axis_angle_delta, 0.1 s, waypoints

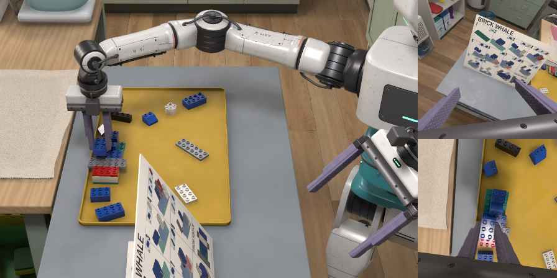R 346 -729 78, 0 0 -100, -48 88 0, 30. L 541 -53 323, 38 -53 -76, -51 -81 30, 128. Base. Camera 1401 172 1185, -68 -38 -62, -49 87 1

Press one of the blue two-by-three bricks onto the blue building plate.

right position: -0.1 0.0 -0.2; rotation: -0.30 -0.30 0.90 0.2; gripper: 0.0
left position: 0.0 0.0 0.0
base: 0.0 0.0 0.0
